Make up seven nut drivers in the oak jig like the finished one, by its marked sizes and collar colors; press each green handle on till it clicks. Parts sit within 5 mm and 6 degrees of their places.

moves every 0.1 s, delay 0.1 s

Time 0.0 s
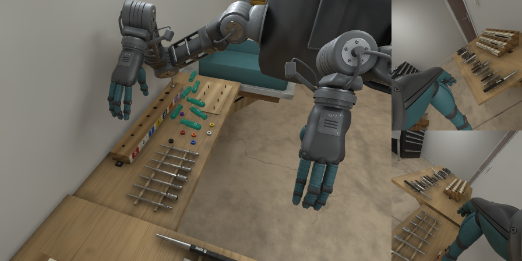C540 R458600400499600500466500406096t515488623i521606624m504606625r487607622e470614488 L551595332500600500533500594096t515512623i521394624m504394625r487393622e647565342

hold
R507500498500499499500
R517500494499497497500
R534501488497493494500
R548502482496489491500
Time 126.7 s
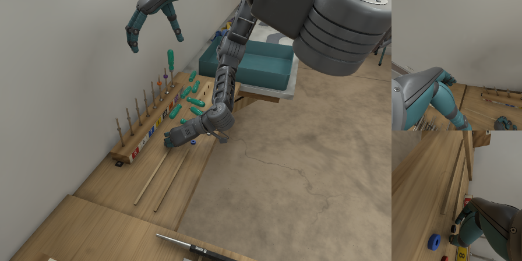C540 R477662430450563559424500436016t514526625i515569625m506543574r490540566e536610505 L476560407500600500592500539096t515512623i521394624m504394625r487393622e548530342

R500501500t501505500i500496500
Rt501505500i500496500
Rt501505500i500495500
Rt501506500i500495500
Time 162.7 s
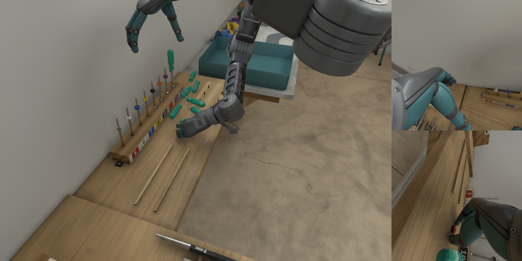C540 R487662442450564559423500436012t515527624i515564626m506544574r490540566e548613517 L476560407500600500592500539096t515512623i521394624m504394625r487393622e548530342

Rt500504500i500493500
Rt500504500i501493500
Rt501501500i501496499
Rt501505498i502492497m500500499r500500499
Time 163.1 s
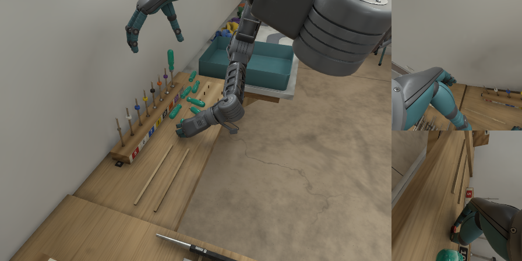C540 R487662442450564559423499436008t515530625i515561627m506544574r491540566e548613517 L476560407500600500592500539096t515512623i521394624m504394625r487393622e548530342

Rt501506498m500500497r500500497
Rt500508498i501491498
Rm500500497r500500497
Rm500500497r500500497
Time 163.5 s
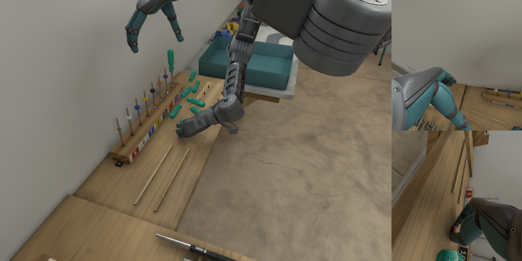C540 R487662442450564559423499436007t515530624i516560626m506544571r491540563e548613517 L476560407500600500592500539096t515512623i521394624m504394625r487393622e548530342

Rt501507499m500500497
R500495501
R499484500m500500497r499501498
R493468496500498500500t501507499i501493498m500500498
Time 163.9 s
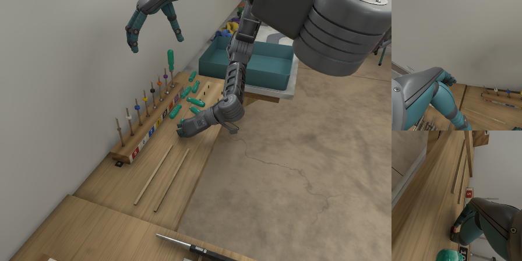C540 R487661442450564559423500436007t515529625i516559626m506544568r491540560e547613518 L476560407500600500592500539096t515512623i521394624m504394625r487393622e548530342

R483453488500495500500t501506498i501494498m500500499r500501499e483496500
R472447481500492500500r500500501
R463449476500490500500m500500501
R458456473500488500500
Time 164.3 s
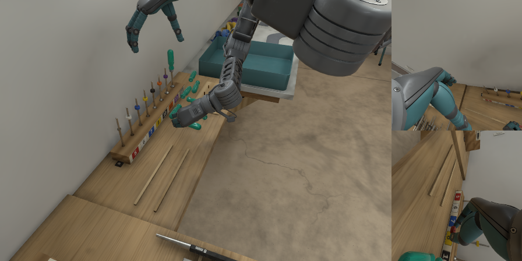C540 R479643437446564555429500430008t515529624i516559626m506544567r490541560e539611516 L476560407500600500592500539096t515512623i521394624m504394625r487393622e548530342

R454460471500488500500
R451464470499488499500
R450468470499488499500
R448473472499488500500e464481482
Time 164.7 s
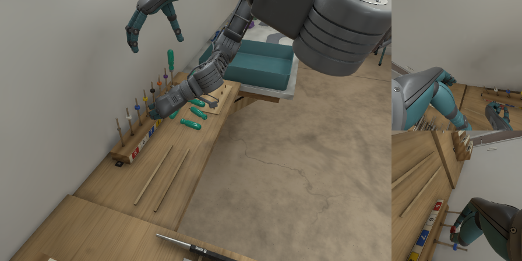C540 R460627425439565545441501419008t515529624i516559626m506544568r490541560e527606508 L476560407500600500592500539096t515512623i521394624m504394625r487393622e548530342

R447478474500490500500
R453485480499493500500
R465494489499496500500t501507499
R479501497i501493498
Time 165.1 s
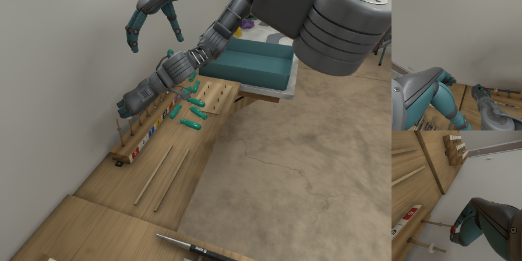C540 R442619416434565538450501413008t515529624i516559626m506544568r490541560e517600502 L476560407500600500592500539096t515512623i521394624m504394625r487393622e548530342

R490502501500499500500i501494498r500500499
Rt501506499
Rr500501500
Rr500500501
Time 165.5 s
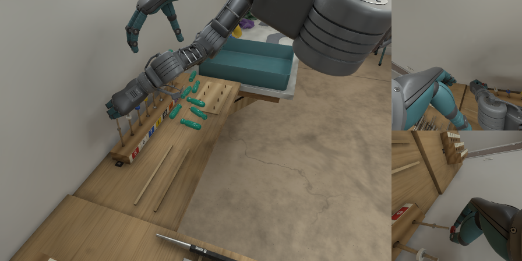C540 R436620415434565537452500412008t515529625i516559626m506544568r490541559e515599501 L476560407500600500592500539096t515512623i521394624m504394625r487393622e548530342

R501501500
R501502499
R502504498
R501505499
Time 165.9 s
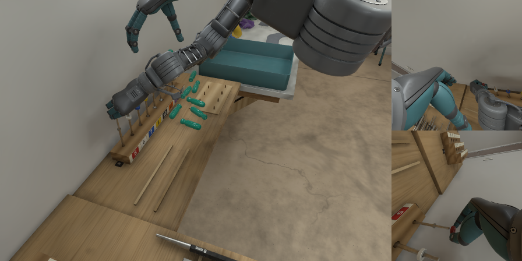C540 R436620415434565537452500412008t515529625i516559626m506544568r490541560e515599501 L476560407500600500592500539096t515512623i521394624m504394625r487393622e548530342

R501506500
R500506500
R500506500
R500507500500500499500
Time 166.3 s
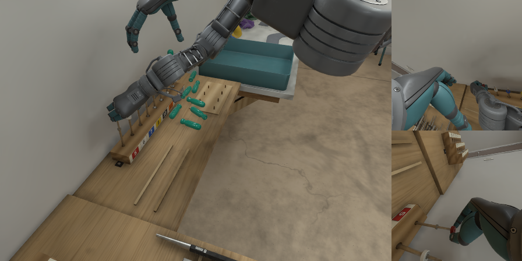C540 R437622415434565537452500412008t515529625i516559626m506544568r490541560e515599501 L476560407500600500592500539096t515512623i521394624m504394625r487393622e548530342

R500510500
R500513500500500499500
R501515500500500499500
R500516500
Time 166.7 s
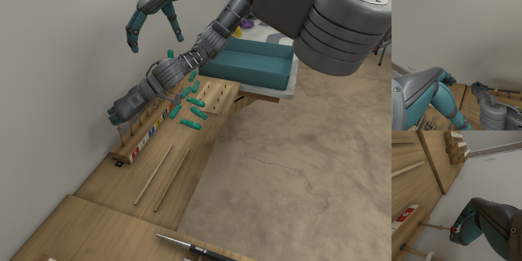C540 R437627415434566537452501412008t515529625i516559626m506544568r490541560e516600501 L476560407500600500592500539096t515512623i521394624m504394625r487393622e548530342

R500516500
R500512499
R501508500
hold
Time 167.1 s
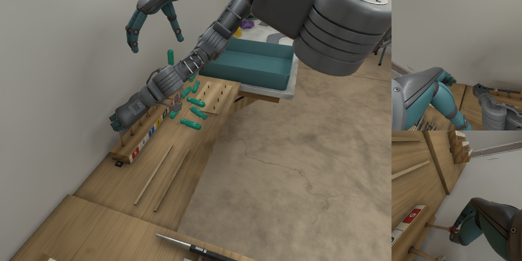C540 R437632415435566537452501412008t515529625i516559626m506544568r490541560e517601500 L476560407500600500592500539096t515512623i521394624m504394625r487393622e548530342

R500501500
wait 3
Rt500504499i500498499
Rt501500500i500499500
Rt500498500i500502500
Rt500495500i500504500
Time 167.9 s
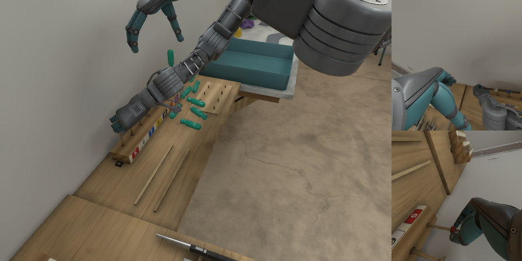C540 R437633415435566537452501412008t515529625i516560626m506544568r490541560e517601500 L476560407500600500592500539096t515512623i521394624m504394625r487393622e548530342

Rt500492499i499511499m500500502r500500501
Rt500495500m500499503r500499503
Rt500499500i499506500m500499504r500499504
Rt500503500i500501500m500499504r500499504
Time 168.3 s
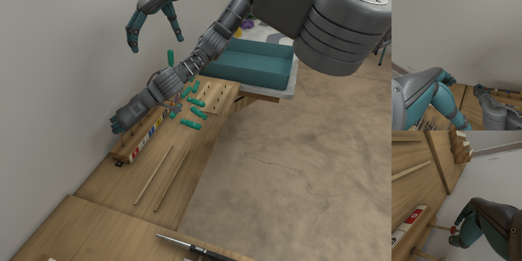C540 R437633415435566537452501412020t515522624i515569625m506544570r490541562e517601500 L476560407500600500592500539096t515512623i521394624m504394625r487393622e548530342

Rm500500502
Rm500500502
R504497499r500500501
R513492496
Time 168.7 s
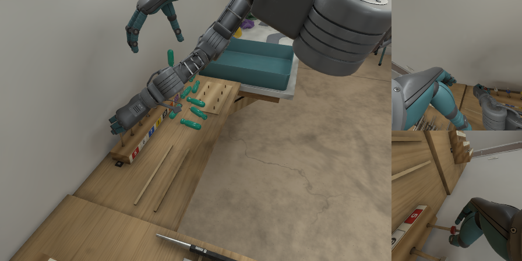C540 R437632415435566537452501412017t515525624i515569625m506543573r490540566e518601501 L476560407500600500592500539096t515512623i521394624m504394625r487393622e548530342

R525485500500501499500
R535479510500503497500
R538476526500506495500
R536477537500508494500e511508525
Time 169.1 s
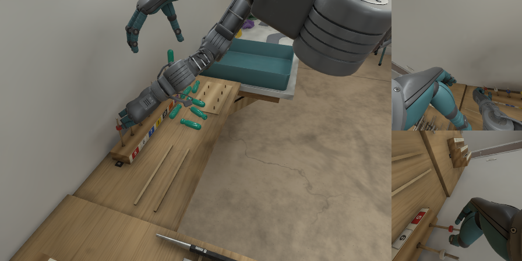C540 R448626416437568538450502413017t515525624i515569625m506543574r490540566e520603502 L476560407500600500592500539096t515512623i521394624m504394625r487393622e548530342

R530481545500509493500
R524486548500510493500
R519493543500508494500
R514500532500505496500
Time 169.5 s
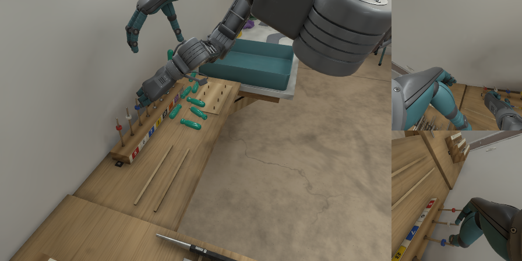C540 R461619436449574544440506420017t515525624i515569625m506543574r490540566e526606516 L476560407500600500592500539096t515512623i521394624m504394625r487393622e548530342

R508503519
hold
R500501501500501500500
hold
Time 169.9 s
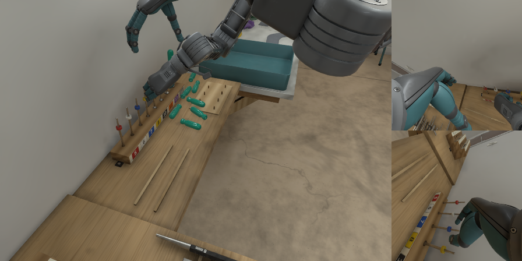C540 R463620441451575545438507422017t515525624i515569625m506543574r490540566e528606520 L476560407500600500592500539096t515512623i521394624m504394625r487393622e548530342

hold
hold
R500495500e499494500 L500495500e500495500
R500487500e499486500 L500487500e500487500
R500478500e499479500 L500478500e500479500
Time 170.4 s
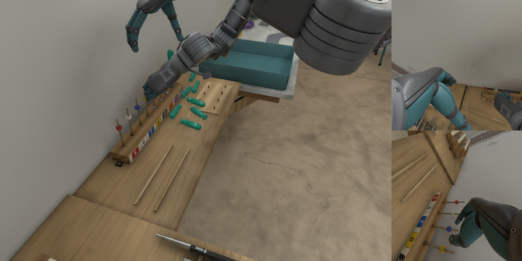C540 R463618441452575545438507422017t515525624i515569625m506543574r490540566e528604520 L476557407500600500592500539096t515512623i521394624m504394625r487393622e548528342

R500474500e499477499 L500473500e500476500
R500473500e499477499 L500473500e500475501
R500475500e500477499 L500476500e500476500
R500478500e500477500 L500478500e500477500
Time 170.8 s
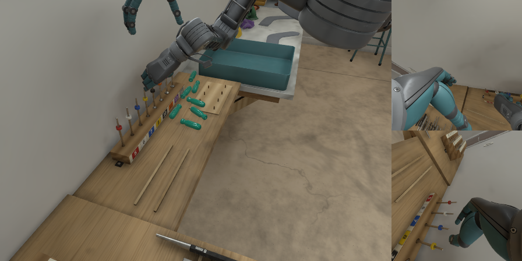C540 R463607441451575545438507422017t515525624i515569625m506543574r490540566e528595520 L476547407500600500592500539096t515512623i521394624m504394625r487393622e548518342

R500482500e501478501 L500482500e500480500
R500490500e501484501 L499489500e500486499
L500497500
hold
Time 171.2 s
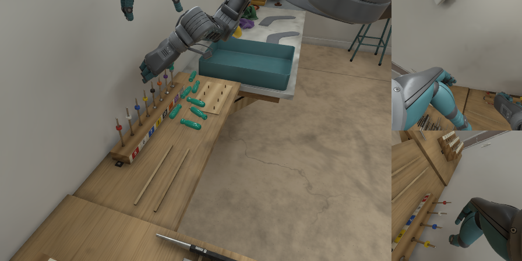C540 R463603440452575545438507422017t515525624i515569625m506543574r490540566e528589520 L476542407500600500592500539096t515512623i521394624m504394625r487393622e548512342

hold
hold
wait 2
Rt500494501i500507501m499500507
Rt500482502i500520502m499504525
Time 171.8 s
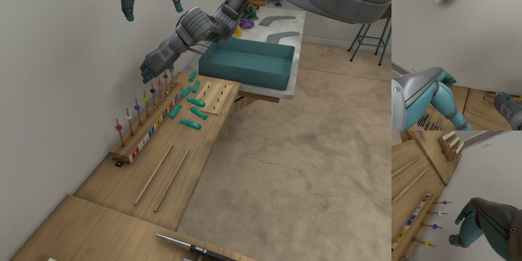C540 R463603441451575545438507422018t515524625i515571626m506543575r490540566e528589520 L476542407500600500592500539096t515512623i521394624m504394625r487393622e548512342

Rt500471500i506530500m498529545
Rt500469498i507527498m497552543
Ri506518497m500555526
Ri504508498m503538507
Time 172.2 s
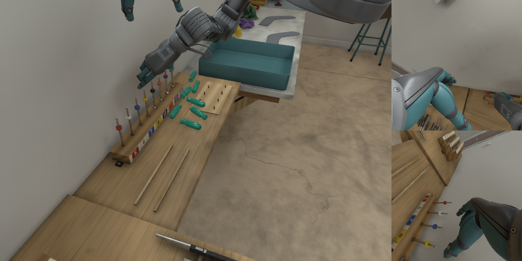C540 R463603441451575545438507422081t515494625i521601626m503578623r490540566e528589520 L476542407500600500592500539096t515512623i521394624m504394625r487393622e548512342

Rm503518500
hold
hold
R504497510499499499500m500501500
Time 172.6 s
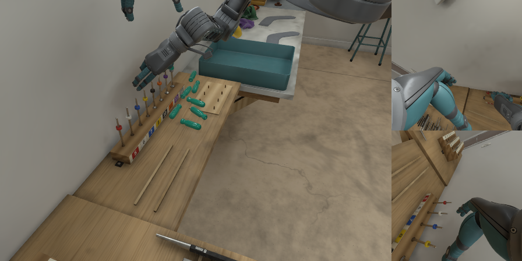C540 R463603441451575545438507422096t515488623i523606624m506606625r490540566e528589520 L476542407500600500592500539096t515512623i521394624m504394625r487393622e548512342

R509497522498498498500
R517506541497497496500
R522518553495496494500
R525527561493495493500
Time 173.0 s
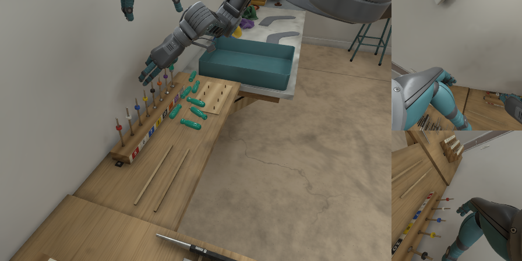C540 R469605454454579540442507419096t515488623i523606624m506606625r490540566e534587537 L476542406500600500592500539096t515512623i521394624m504394625r487393622e548512342

R525530561492495492500
R524533560493494492500
R523534559493494491500
R522537558492493490500
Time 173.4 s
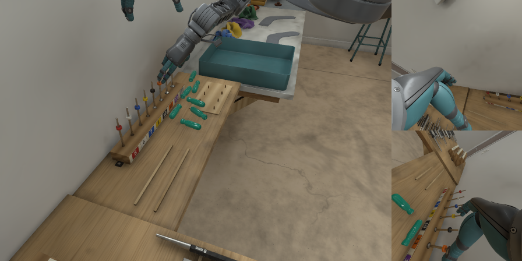C540 R479619478460587528449504414096t515488623i523606624m506606625r490540566e547570568 L476542407500600500592500539096t515512623i521394624m504394625r487393622e548512342

R522538556492493490500
R520541555493494491500
R519543553494494491500
R516546549495495492500
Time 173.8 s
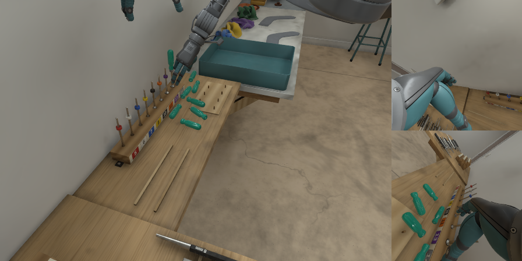C540 R487635499470594515458501409096t515488623i523606624m506606625r490540566e550546584 L476542407500600500592500539096t515512623i521394624m504394625r487393622e548512342

R512546542495496493500
R507539529497497495500
R502528516498498497500
R499515506
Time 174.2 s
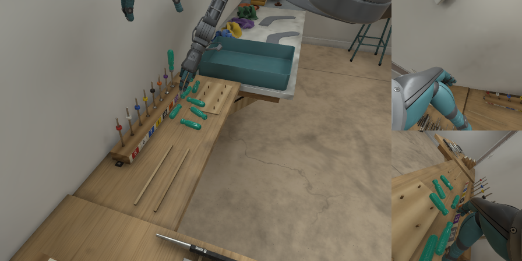C540 R490650512476597509462500407096t515488623i523606624m506606625r490540566e547542585 L476542407500600500592500539096t515512623i521394624m504394625r487393622e548512342

hold
hold
hold
R499503499
R499506499
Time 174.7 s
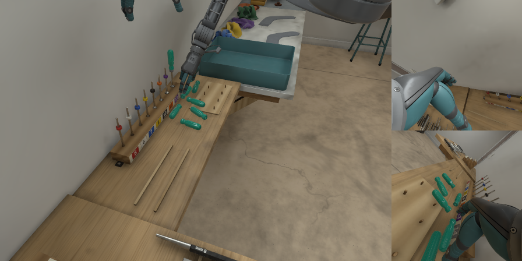C540 R490652512476597509462500407096t515488623i523606624m506606625r490540566e547543584 L476542407500600500592500539096t515512623i521394624m504394625r487393622e548512342

R498510499
R498512500
R497513500
R497513501
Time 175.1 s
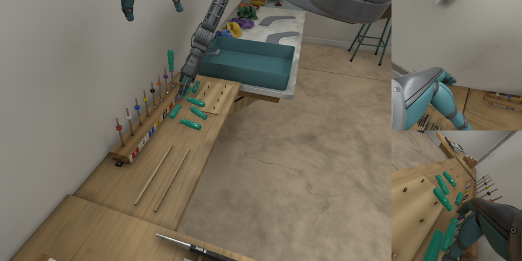C540 R489656512476597509462500407096t515488623i523606624m506606625r490540566e546547583 L476542407500600500592500539096t515512623i521394624m504394625r487393622e548512342

R497511501
R498507501
R499504500
hold
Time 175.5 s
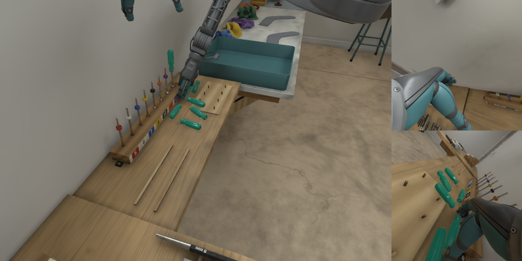C540 R488660512476597509462500407096t515488623i523606624m506606625r490540566e546549581 L476542407500600500592500539096t515512623i521394624m504394625r487393622e548512342

hold
hold
Rt500509501i500495501m500495500
hold
Rt500508501i500493501m500495500
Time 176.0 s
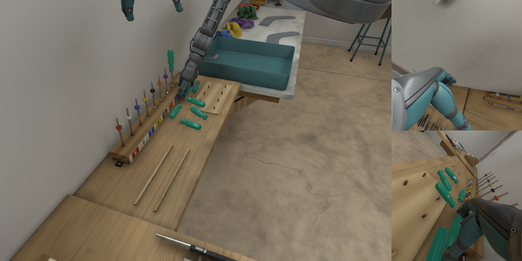C540 R489660512476597509462500407096t515490624i523605625m506605625r490540566e546549581 L476542407500600500592500539096t515512623i521394624m504394625r487393622e548512342

Rt500506500i500494500m500495500
Rt500501500i500497500m500495500
Ri500501500m500495500
Rt500505501i500498501m500499500
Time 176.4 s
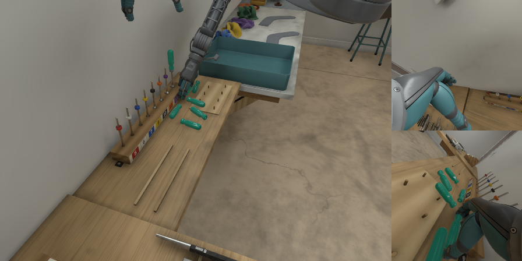C540 R489660512477597509462500407088t515496624i523599625m506599625r490540566e546549581 L476542407500600500592500539096t515512623i521394624m504394625r487393622e548512342

Rt500511501i500495501m500498500r500500498
Rt500516501i500492501m500496500r500500497
Rm500494500
Rr500500497
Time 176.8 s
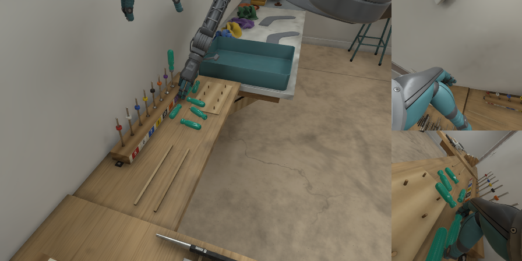C540 R489660512477597509462500407086t515498624i524599625m506599625r490540564e546549581 L476542407500600500592500539096t515512623i521394624m504394625r487393622e548512342

Rt500513501r500500497
hold
Rr500500497
hold
Rr500501497
R500496499
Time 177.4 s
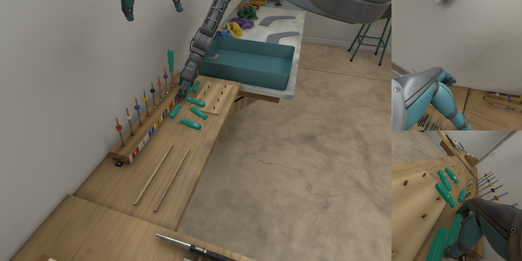C540 R489660512477597509462500407086t515498624i524598625m506599625r490540559e546549581 L476542407500600500592500539096t515512623i521394624m504394625r487393622e548512342

R500491497
R499485491500499499500r500501499
R497482482500498498500
R495482473500497498500
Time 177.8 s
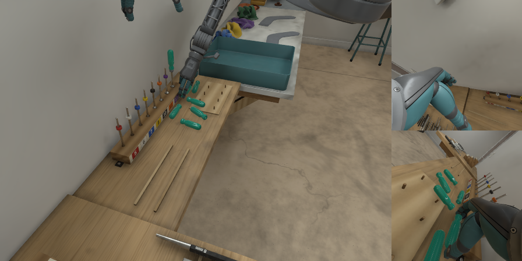C540 R489657511477597509463500407086t515498624i524598625m506599625r490541557e545547582 L476542407500600500592500539096t515512623i521394624m504394625r487393622e548512342

R495485468499496497500t501513501r500501499
R496489466499495497500
R494491466499495497500
R496494465499495496500
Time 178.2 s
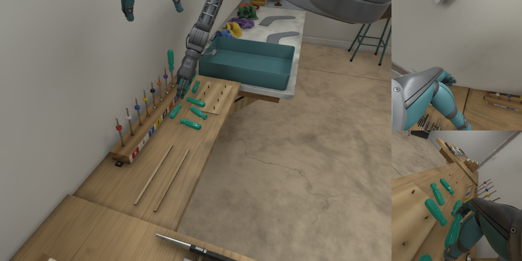C540 R486651497480598507468501405086t515498624i524598625m506599625r490543556e535548579 L476542407500600500592500539096t515512623i521394624m504394625r487393622e548512342

R495495465499495496500
R495496465499494496500
R495498465499494496500
R495499464499494496500
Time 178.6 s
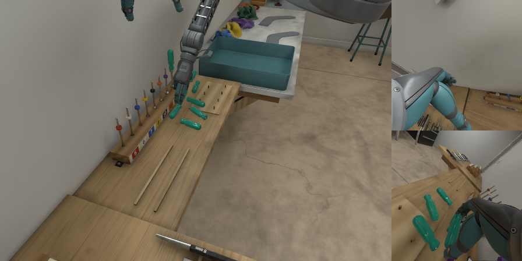C540 R485649483485599505476501403086t515498624i524598625m506599625r490543556e529554572 L476542407500600500592500539096t515512623i521394624m504394625r487393622e548512342

R495500464499494496500
R495501464499494496500
R494503465499495496500
R495504465499495496500
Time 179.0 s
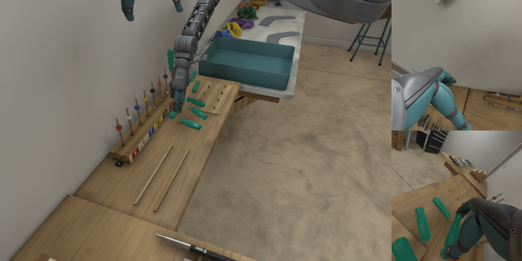C540 R483649469490599503484501401086t515498624i524598625m506599625r490543556e524563563 L476542407500600500592500539096t515512623i521394624m504394625r487393622e548512342

R495505465499495496500
R495507465500495496500
R495509466500495497500
R496513468500495497500
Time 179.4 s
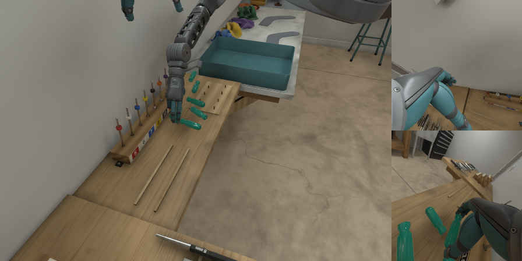C540 R481652455496600502491502400086t515498624i524598625m506599625r490543556e519570551 L476542407500600500592500539096t515512623i521394624m504394625r487393622e548512342

R496517472500496498500
R497518479500497498500
R498515488
R499510496
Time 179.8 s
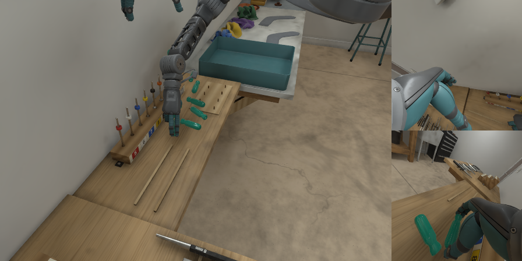C540 R480658445499600502496502400086t515498624i524598625m506599625r490543556e517575542 L476542407500600500592500539096t515512623i521394624m504394625r487393622e548512342

R500505499
hold
hold
hold
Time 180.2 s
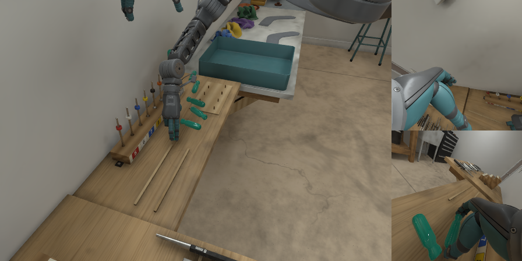C540 R479660444499600502496501400086t515498624i524598625m506599625r490543556e517576540 L476542407500600500592500539096t515512623i521394624m504394625r487393622e548512342

Rt500507501i499496501m500497501
Rt500499500i500499500m500499500
Rt500498500i500502500m500502500
Rt500496500i500504500m500504500
Rt500490499i500508499m500508500r500499502
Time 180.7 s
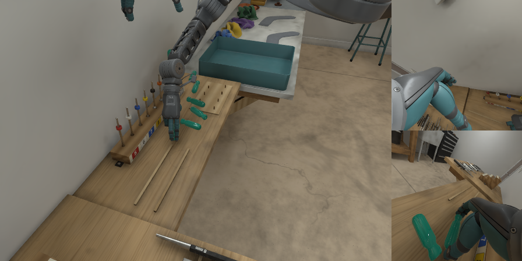C540 R480660444499600502496501400088t515496624i524599625m506599625r490543556e517576540 L476542407500600500592500539096t515512623i521394624m504394625r487393622e548512342

Rr500499505
Rt500495499i500503499r500497506
Rm500501500r500498506
Rt500501500i500499500r500499505
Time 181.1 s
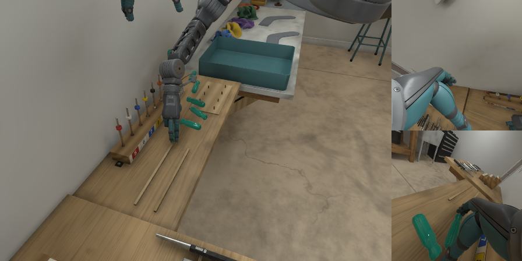C540 R480660444499600502496502400096t515487623i524606624m506607625r490540561e517576540 L476542407500600500592500539096t515512623i521394624m504394625r487393622e548512342

hold
R500497500
R500492500r500500501
R499484500
